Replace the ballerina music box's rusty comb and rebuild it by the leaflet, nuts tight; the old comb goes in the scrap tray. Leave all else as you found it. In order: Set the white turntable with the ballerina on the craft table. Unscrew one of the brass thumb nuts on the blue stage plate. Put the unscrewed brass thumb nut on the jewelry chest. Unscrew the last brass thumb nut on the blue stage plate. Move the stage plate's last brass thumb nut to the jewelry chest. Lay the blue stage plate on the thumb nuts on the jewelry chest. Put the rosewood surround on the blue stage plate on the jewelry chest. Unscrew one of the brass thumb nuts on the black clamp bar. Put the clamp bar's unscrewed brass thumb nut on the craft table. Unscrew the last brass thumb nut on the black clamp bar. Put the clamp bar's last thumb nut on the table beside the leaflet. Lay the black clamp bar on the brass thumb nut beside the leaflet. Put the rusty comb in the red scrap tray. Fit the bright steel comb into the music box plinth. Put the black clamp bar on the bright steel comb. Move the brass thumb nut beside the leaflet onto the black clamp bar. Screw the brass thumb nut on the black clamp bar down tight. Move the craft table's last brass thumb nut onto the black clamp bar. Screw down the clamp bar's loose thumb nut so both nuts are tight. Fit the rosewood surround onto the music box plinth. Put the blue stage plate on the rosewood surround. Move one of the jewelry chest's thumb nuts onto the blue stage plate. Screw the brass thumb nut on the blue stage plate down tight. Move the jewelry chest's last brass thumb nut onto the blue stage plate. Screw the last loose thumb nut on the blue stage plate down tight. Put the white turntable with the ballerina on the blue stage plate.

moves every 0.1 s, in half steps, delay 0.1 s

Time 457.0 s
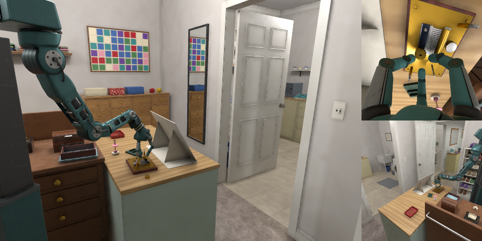C513 R449620545500600501401500485034t500475653i522513652m479512653e402567483

R512506442
R519504469t500505498
R532498510t500502499
R539498535
R541500541t500499500
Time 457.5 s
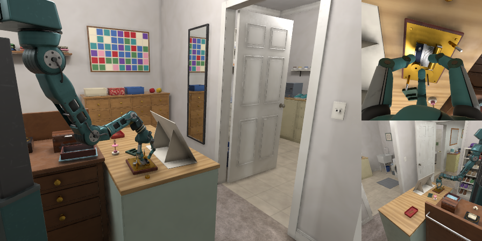C513 R453621537499600500401499485035t500475652i522512652m476514653e403569479

R515502531m505497498
R478500520m502499499
R451498516
R444498517
R465498495
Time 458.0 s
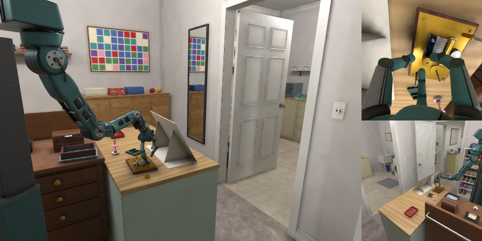C513 R454621544499600500401499485036t500474652i525515653m478513652e404566484

R494502467
R510504448t500501500
R512506442
R519506469t500504500
R531500513
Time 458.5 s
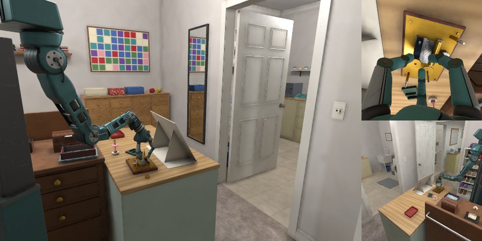C513 R451621537500600500401500485034t500473653i522512652m478513652e401570477

R539498535t500501500
R543500540t500499500
R514502530t500499500m505497499
R475500520
R450498517m501500500
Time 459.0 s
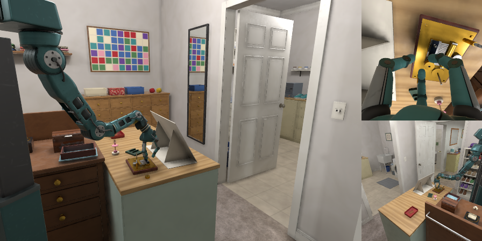C513 R458621543499600500401499485034t500475653i522512652m478513652e406566484

R444498517i498499500
R465498495i496498499
R494502467
R510504448
R512504442t500504499
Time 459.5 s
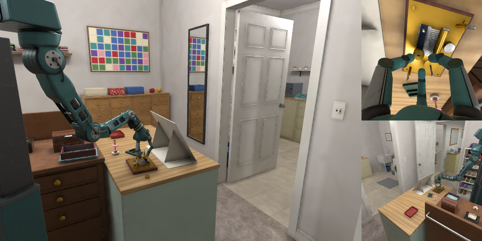C513 R449620544501600501401501485036t500471654i522513653m479512652e402568481

R519502469t500506498
R532498510t500503499
R539500535t500501500
R543500540t500499500
R515502531
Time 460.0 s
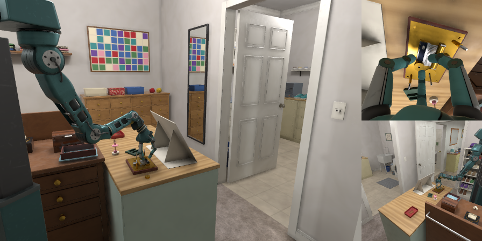C513 R455621539499600501401499484036t500476652i522512652m474515654e404568481

R476500522t500499500
R451498516
R441498517i498499499
R463500496i496498499
R494502467
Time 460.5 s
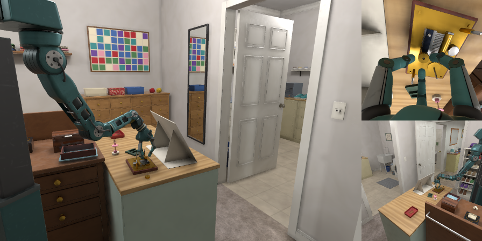C513 R451621545500600501401500485035t500475652i523513653m478513653e403567484

R510504448
R513506440
R520504468t500505499
R532498510
R539498535t500501500
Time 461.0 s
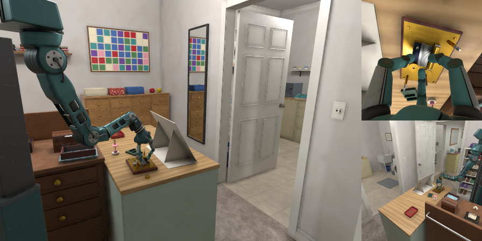C513 R453621536499600501401500485034t500474652i521512652m478513653e401570477

R541500541
R514502533i501500500m505497498
R478500520
R453498515m501500500
R443498515
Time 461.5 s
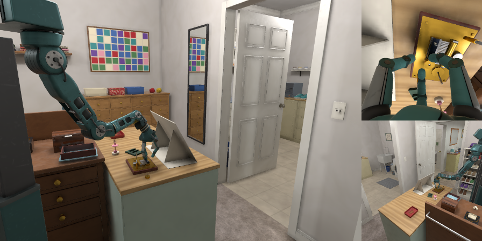C513 R457621544499600499401499485035t500475652i524514653m478512652e405566484

R463500496i496497499
R492502468
R508504447
R510506443
R511506478
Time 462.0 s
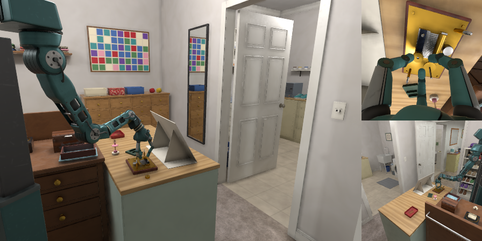C513 R450620541501600501401501485035t500472653i522512652m478513653e401569479

R514500527500496500500
R511500535500470500500
R505502519500440500500i501500500
R504500502500428500500
R503498495502432499500
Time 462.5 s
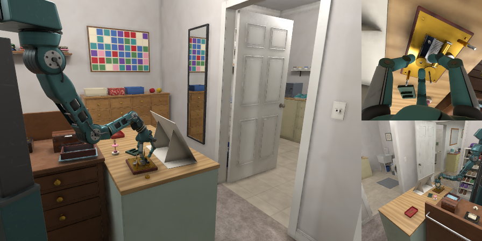C513 R453621542499600500407499463033t500475653i521512652m478513653e403569479

R501500494502456499500
R499504498
hold
hold
hold
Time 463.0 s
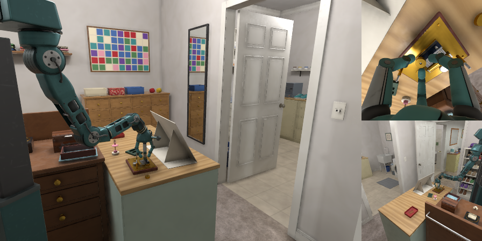C513 R453622541500600500424500435034t500475653i522513652m478513653e403570476

hold
hold
hold
hold
R500502500
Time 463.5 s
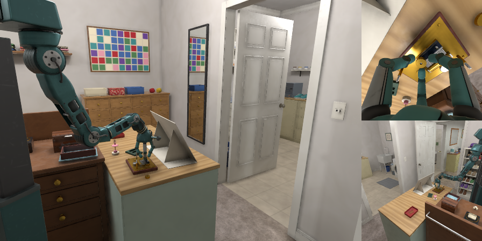C513 R453622541500600500424500435033t500475653i522513652m478512652e403570476

hold
hold
R500500500
hold
Rt500505500i496498500m504497500
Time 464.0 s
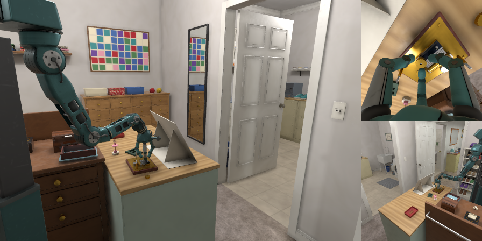C513 R453622541500600500424500435033t500475653i522513652m478512652e403570476

hold
Rt500505500i496498500m505497500
Rt500505500i496497500m505497500
Rt500505500i496498500m505497500
Rt500500499i496497500m501500500
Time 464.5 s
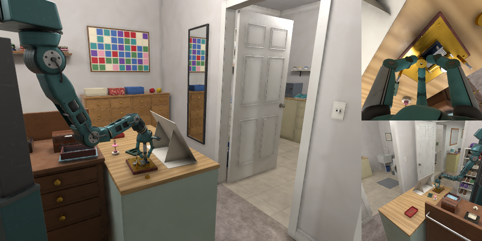C513 R453622542500600500424500435022t500481653i517510653m483510653e403570476

Rt500499499i495497500
Rt500506498i495497498m507496497
Rt500511496i492495495m512493494
Rt500512496i491495494m513492493
Rt500510496m511493494
hold
Rm511493495
Ri492495496m511493495
hold
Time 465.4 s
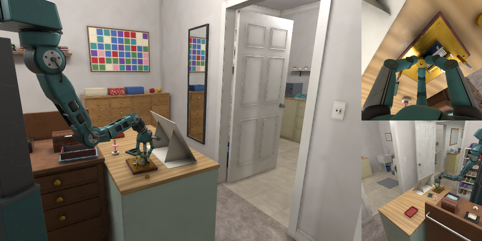C513 R453622542500600500424500435019t500482653i515509652m484509653e403570476

R500500500500516500500
R500500500500546500500
R500500500500566500500
R500500500500572500500
R500500500498574501500
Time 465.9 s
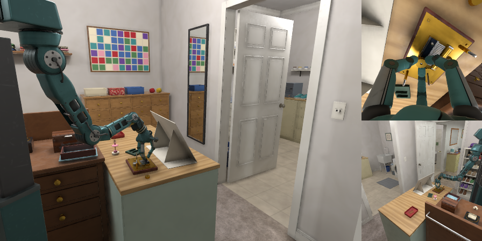C513 R453622542500600501406500465019t500482653i515509652m485509653e403570478

R500500500498574501500m511492494
R500500500498574501500i491494495m511492494
R500500500499574498500i492495496m511492494
R502500499499574498500i492495496m511492494
R502500499498572501500i492495496m510492494
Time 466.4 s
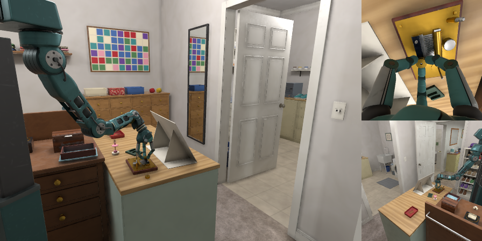C513 R453622542500600501406500533019t500482653i515509652m484509653e405564488

R502500499498572501500i492495496m511492494
R502500499498574501500m511492494
R502500499500574500500m511492494
R500500497500574500500t500510496i490494495m512491493
R500500497498558501500t500511495i489493493m513490492
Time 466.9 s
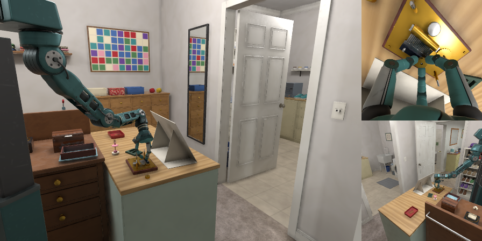C513 R453622542501600500448500585019t500482653i515509652m484509653e412555498

R500500497500528503500t500512495i487492493m515489492
Rm515489492
Rm515489492
Rm515489492
Rm515489491
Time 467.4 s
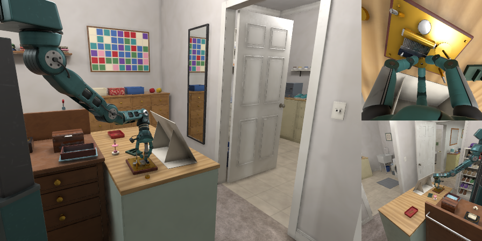C513 R453622542500600500465500594018t500483653i515509652m484509653e415550502

Rm515489491
R499500498500500500500m515489491
Rm515489492
Rm515489492
Rm515489492
Rt500507497i492495496m509493495
Rt500501499i499499499m502499499
Rt500499500i501500500m499500500
Rt500499500i501501500m499501500
R500500500t500498500i502501500m499501500
Rt500497500i502501500m499501500
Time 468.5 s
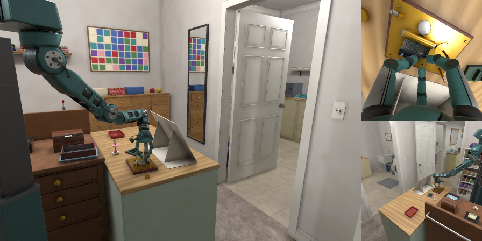C513 R453622541500600500466500594023t500481653i517510653m482511654e415550502

Rt500494500i506503500m495503499
Ri504502500
Rm497502499
hold
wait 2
R500498500
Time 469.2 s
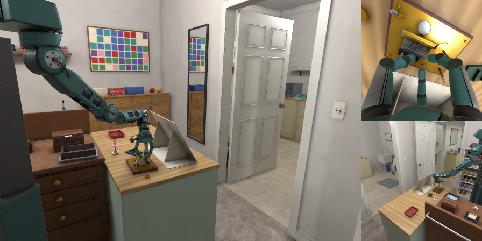C513 R453622542500600500465500594034t500475653i521512653m478513653e415550502

R501496502500492500500
R501496502500462500500
R500498500500428500500
R499500498500412500500
R497500500502408499500
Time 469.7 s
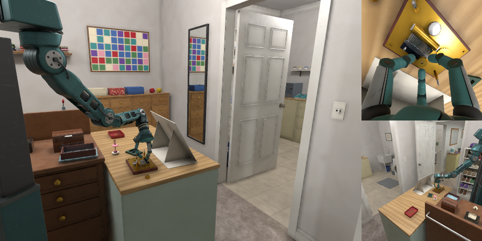C513 R454621542499600500434500576034t500475653i521512653m478513653e412554499

R499500498502408499500
R499500498500408500500m501500500
R502500499500410500500
R506502501502416499500
R525502503502446499500
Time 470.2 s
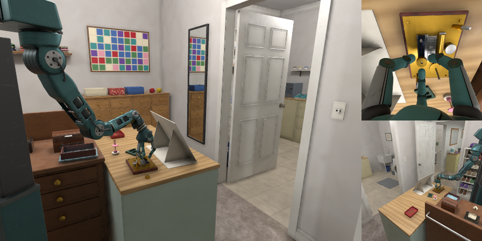C513 R454621542499600500400499501033t500475653i521512653m478513652e405566486

R541500506
R514498514
R474500519
R452500521
R445500518
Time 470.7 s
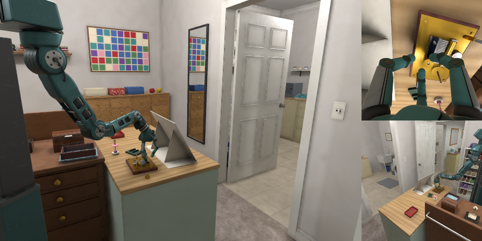C513 R455621544500600500401500485037t500475653i526515654m478513652e406566485

R468498492i495497498
R494502464
R508502450i499500500
R512506442
R520504471t500504498
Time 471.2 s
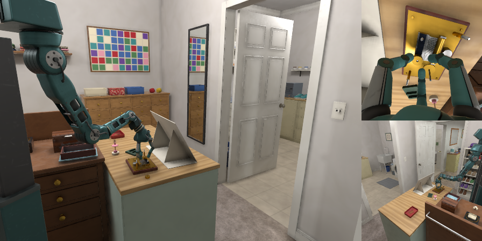C513 R451621539500600500401500485035t500472654i522512652m478513652e401569480

R533498512
R540498534
R541500539
R511502530t500500501m506497498
R474500521m502499499
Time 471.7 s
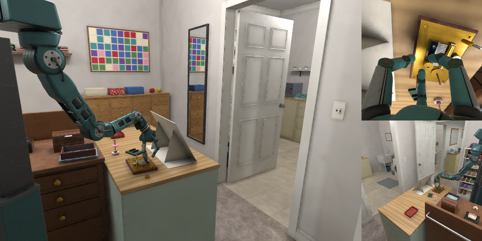C513 R459621543500600500401500485034t500475652i522513653m477513653e406566483

R451498516
R444496517
R466498496i495497498
R494502467i498499499
R510502448
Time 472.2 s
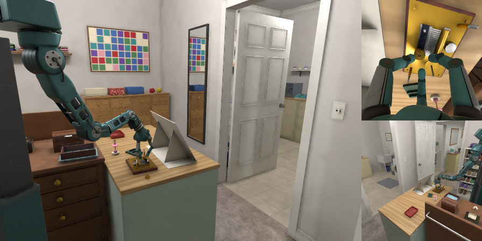C513 R449621545500600501401501485034t500474653i522513652m478512652e402567484

R513506440t500501499
R514506479
R516498526500496500500t500502499
R511498535500468500500
R504502517500440500500
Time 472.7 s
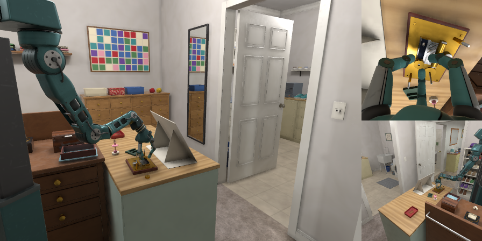C513 R453621541500600501402500481033t500475652i522512652m478513652e403569480

R503502503500428500500
R502500496502432499500
R502498496502456499500
R500502497
R498504501
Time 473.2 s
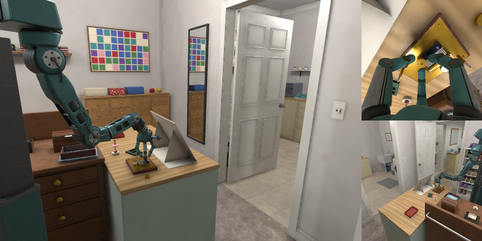C513 R454621542500600500424500435033t500475652i522512652m478513652e403570476

hold
hold
hold
hold
hold
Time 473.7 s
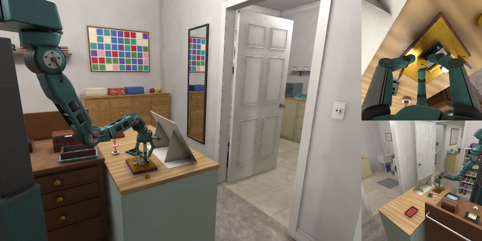C513 R453622542500600500424500435033t500475652i522512652m478513652e403570476

Rt500505500i496498500m504498500
hold
Ri496498500
Rt500505500i496498500m504498500
Ri496498500m504498500
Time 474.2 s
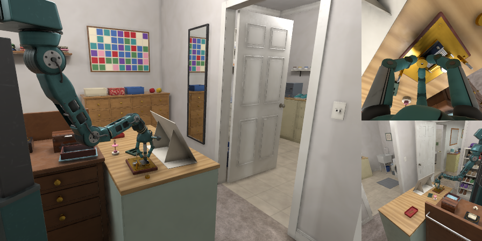C513 R453622542500600500424500435024t500480652i518510652m482511652e403570476

Rt500505500i496498500m504498500
Rt500501499i499499499m501499499
Rt500505498i494496497m506496497
Rt500509495i489493494m511494494
Rt500512495i486492493m514492493
Rt500511495
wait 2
R500500500500530500500
R500500500500560500500
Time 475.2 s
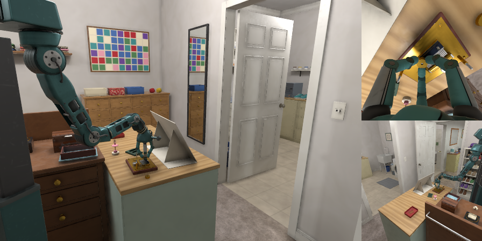C513 R453622542500600500424500435018t500483652i515509652m484509652e403570476

R500500500500572500500
R498500501500574500500
R498500501500576500500
R500500503500574500500
R500500503500574500500
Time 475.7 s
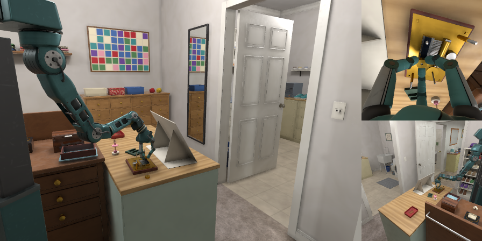C513 R453622541500600500400500492018t500483652i515509652m484509652e404567482

R500500503498574501500
R500498503498576501500
R501498504499572498500
R501500502499554498500
R502500499498536501500
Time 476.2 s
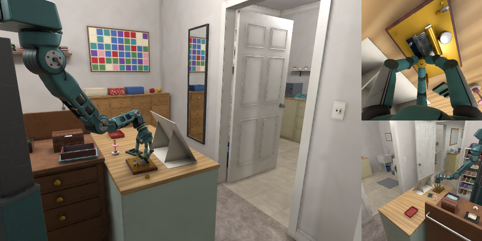C513 R453622542500600501417500556018t500483652i515509652m485509652e408560493

R499498498500528503500m511494494
R499498498500526500500
R497500500500524500500
R498500501500528500500
R498500501500546500500
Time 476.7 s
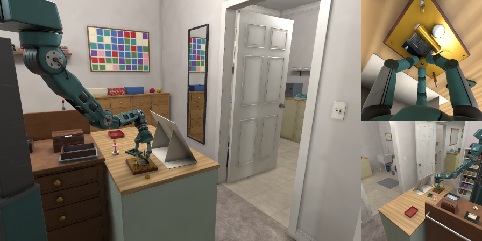C513 R454622542500600500435500576018t500483652i516509653m485509652e411556497

R500500503500558500500
R503500503498542501500
Ri487493493m514492493
R503498500501504502500
Rm512493494
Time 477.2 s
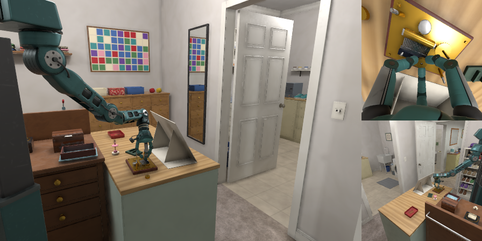C513 R453622542500600499464501593018t500482652i515509652m485509652e415550503

R502500499
hold
Rt500508497i490494495m509495496
Rt500503499i497498499m503498499
Rt500499500i501500500m499500500
Rt500499500i501501500m499501500
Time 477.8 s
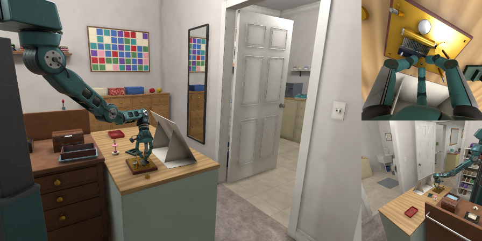C513 R453622542500600500465500593020t500482653i516509653m484509652e415550502

Rt500498500i501501500m498501500
Rt500498500i501501500m498501500
Rt500495500i505503500m495503500
Rt500495500i505503499m496502500
Ri504502499
Ri501501500
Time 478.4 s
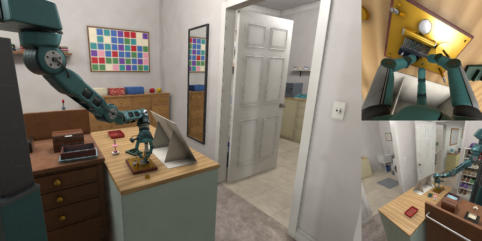C513 R453622542499600500465500594031t500476653i521512653m480512652e415550502

hold
hold
R500476500500484500500
R502454499500468500500
R501452489502466499500m499500500
R502462480503470497500
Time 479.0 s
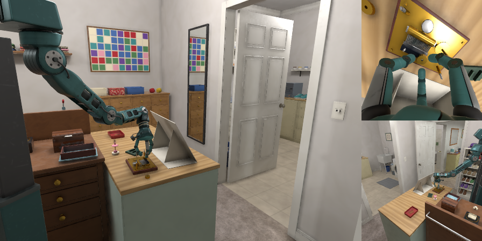C513 R454617542499600500454499589033t500475653i522513653m479512652e414553500

R504468473505470496500
R508470468503472495500
R514482445502482496500
R520494420499492498500
R521502406
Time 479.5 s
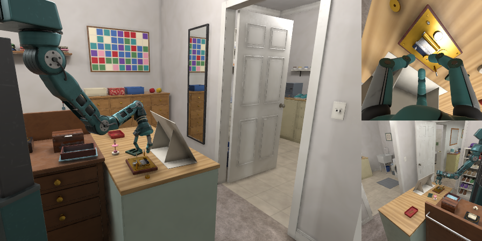C513 R456609533503600504434499575034t500475653i522513653m478513652e409563489

R523502404497502503500
R523504407495506504500
R520510417495508504500
R515528439497504503500
R509546464
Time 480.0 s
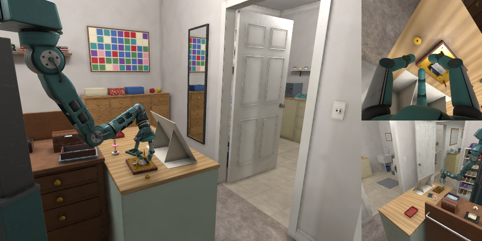C513 R462610508500600501436499577034t500475653i522513653m478513652e407570474

R503552482497498500500
R501546494
R500538500
R500528500
R500514500
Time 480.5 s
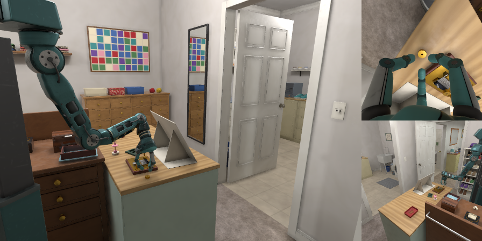C513 R463622503500600500435500576034t500475653i522513653m478513652e406571470

R500504500
hold
hold
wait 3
R500514500
R498528501
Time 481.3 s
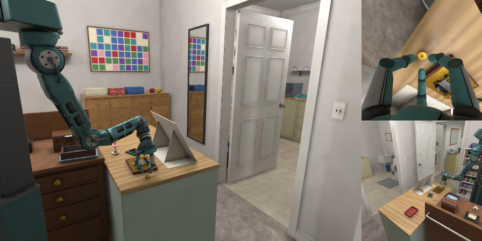C513 R463624503500600500435500576034t500475653i522513653m478513652e405572470

R498534501
R498532501
R498526501
R498520501
R500510500
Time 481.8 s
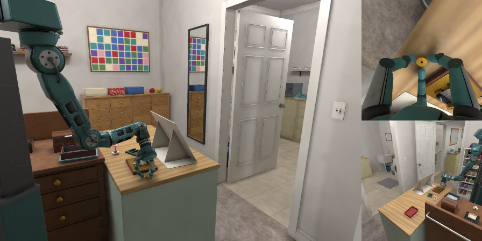C513 R462632503500600500435500576034t500475653i522513653m478513652e405572470

R500504500
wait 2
Rt500506500i495497500m504498500
hold
Rt500506500m504497500
Rt500506500i495497500m504497500
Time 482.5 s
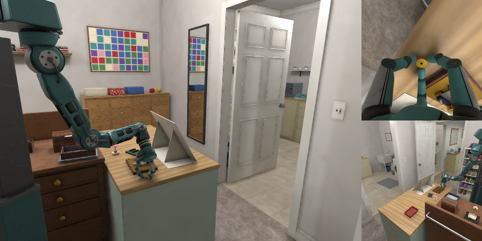C513 R462633503500600500435500576027t500479653i519511653m480511653e405572470

Rt500506500i495497500m504497500
Rt500501500i499499500m505497500
Rt500503498i496498498m503498498
Rt500507497i492495496m507496496
Rt500510495i488493494m510494494
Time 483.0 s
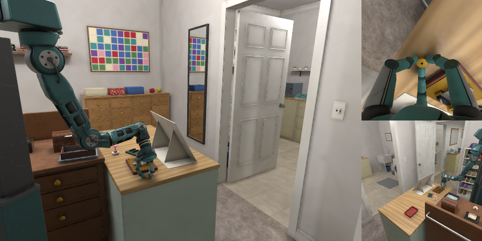C513 R462633503500600500435500576021t500482653i517510653m484509653e405572470

Rt500510495i488493493m511494494
hold
Ri488493494
Rt500509496m510494495
hold
hold
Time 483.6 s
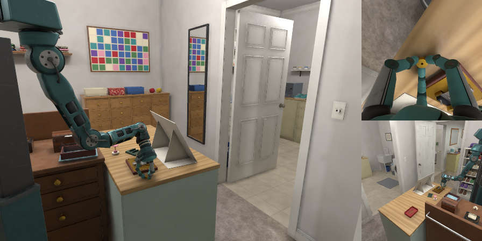C513 R462633503500600500435500576019t500483652i516509652m484509652e405572470

R500496500
R500492500
R500488500
R500484500
R499470498
R500454500
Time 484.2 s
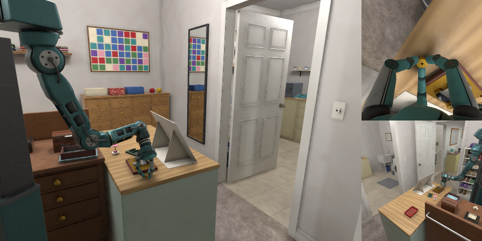C513 R462630503500600500435500576019t500483652i516509652m484509652e405572469

R500434500500502500500
R499420506
R497426528
R494444553502500499500
R491472569
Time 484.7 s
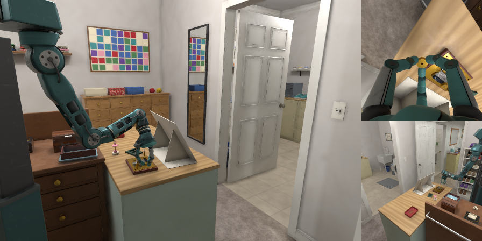C513 R462613506500600500436500577019t500483652i516509652m484509652e407571472

R489494573502502499500
R490504567503504500500
R491506559503504500500
R493504549502504499500
R494502541502504499500
